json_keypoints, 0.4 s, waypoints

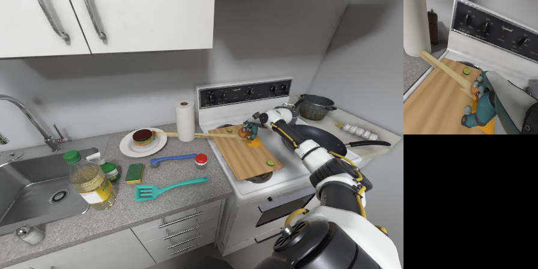R 479 -614 82, 15 28 -95, 92 -38 3, 29, tips 16 17 107, 16 78 107, 6 44 74, -10 40 66, -21 39 60. Base. Head -33 37. Camera 72 -54 590, 66 -43 -61, -54 -84 1
{"arm": {"points": [460.7, -647.6, 196.1, 456.0, -605.0, 81.3, 501.1, -623.6, 83.0], "thumb": [15.9, 16.8, 106.6], "index": [16.2, 77.7, 107.2], "middle": [5.9, 43.6, 74.4], "ring": [-9.8, 40.3, 66.1], "little": [-21.3, 39.2, 59.8]}, "base": [0.0, 0.0, 0.000], "head": [-0.576, 0.646]}

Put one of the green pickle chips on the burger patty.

{"arm": {"points": [460.1, -647.5, 196.4, 455.8, -605.1, 81.7, 500.3, -623.3, 83.4], "thumb": [16.6, 16.5, 106.2], "index": [15.8, 77.4, 107.9], "middle": [5.9, 43.4, 74.8], "ring": [-10.1, 40.3, 66.6], "little": [-20.9, 39.6, 59.3]}, "base": [5.2, -4.3, -0.092]}
